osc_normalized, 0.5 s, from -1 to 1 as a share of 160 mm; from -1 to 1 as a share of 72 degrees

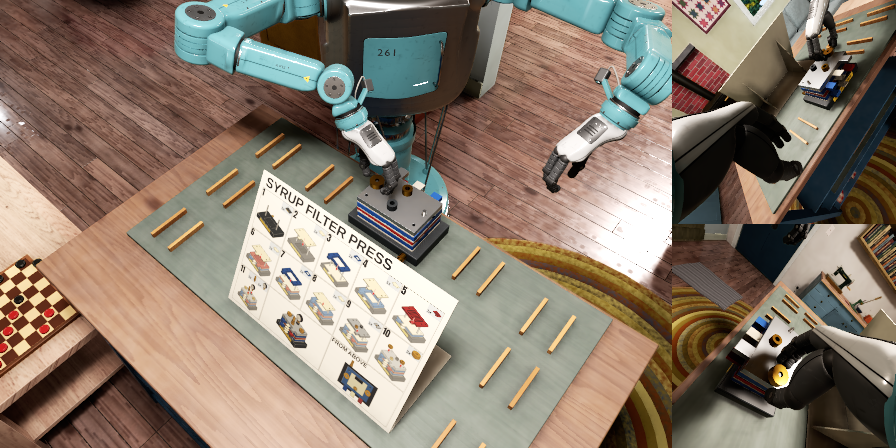R 506 -114 126, 0 0 -100, 81 58 -1, 43, tips 15 18 124, 24 75 125, 7 76 126. L 620 219 210, 0 0 -100, -41 91 0, 34, tips 15 -22 124, 21 -71 125, 4 -71 125. Base. Camera 1297 -248 1012, -61 3 -79, 10 99 -3

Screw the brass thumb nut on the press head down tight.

[0.005, -0.001, 0.004, 0.002, 0.000, 0.422, 0.11, 0.000, 0.000, 0.000, 0.000, 0.000, 0.000, 0.000, 0.000, 0.000, 0.000, 0.000, 0.000, 0.000, 0.000, 0.000, 0.29, 0.000, 0.000, 0.000, 0.000, 0.000, 0.000, 0.000, 0.000, 0.000, 0.000, 0.000, 0.000]
